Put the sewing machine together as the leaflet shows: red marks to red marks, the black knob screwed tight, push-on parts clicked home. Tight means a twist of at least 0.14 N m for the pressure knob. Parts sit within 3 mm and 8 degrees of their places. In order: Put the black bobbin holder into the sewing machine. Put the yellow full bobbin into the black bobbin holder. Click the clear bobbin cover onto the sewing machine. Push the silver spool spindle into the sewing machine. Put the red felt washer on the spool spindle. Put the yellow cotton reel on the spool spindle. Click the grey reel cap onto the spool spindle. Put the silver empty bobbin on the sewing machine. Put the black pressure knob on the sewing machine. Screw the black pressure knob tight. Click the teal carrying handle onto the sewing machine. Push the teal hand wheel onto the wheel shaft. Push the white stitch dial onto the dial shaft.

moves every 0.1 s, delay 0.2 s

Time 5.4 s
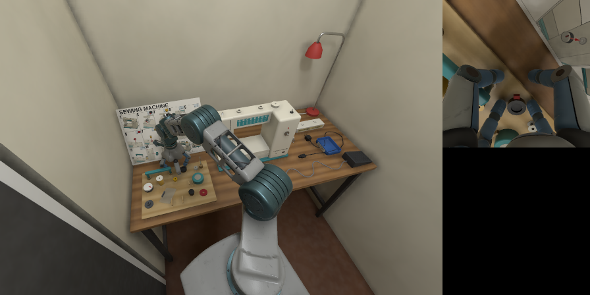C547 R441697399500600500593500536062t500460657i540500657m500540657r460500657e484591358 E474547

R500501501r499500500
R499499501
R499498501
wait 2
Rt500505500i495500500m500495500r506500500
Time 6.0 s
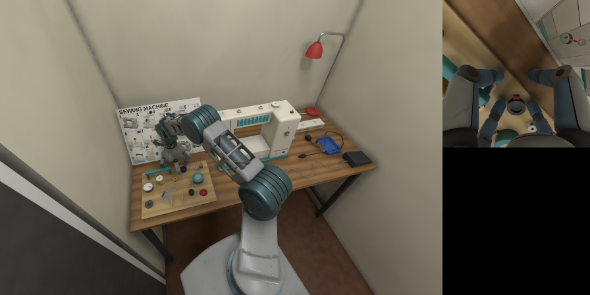C548 R441697399500600500593500536062t500460657i540500657m500541657r459500657e484591358 E474547

Rr510500500
Rt500505500i495500500m500495500r505500500
Rt500505500i495500500m500495500r505500500
Rt500504500i495500500m500495500
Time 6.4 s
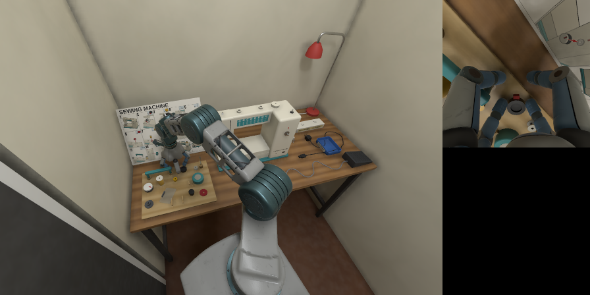C548 R441697399500600500593500536054t500464657i536500657m500537657r466500657e484591358 E474547

Rt500502499i497500499m500497499r504500499
Rt500501500i498500500m500498500r501500500
Rt500502499i497500499m500497499r503500499
Rt500502500
Rt500499500i501500500m500501500r499500500
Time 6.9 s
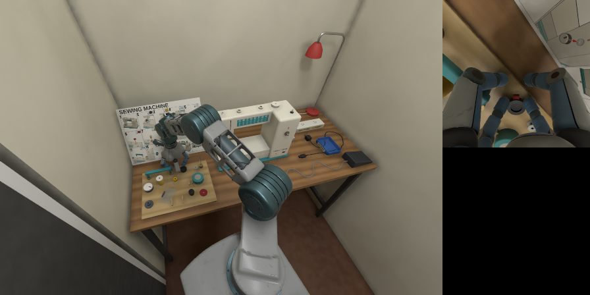C548 R441697399500600500593500535043t500469657i531500657m500531657r469500657e484591358 E474547

Rt500501500i499500500m500499500r501500500
Rt500499501i501500501m500501501r498500501
Ri501500501r499500501
R501499500
R501494499
R501489498
R501485499
R501485499
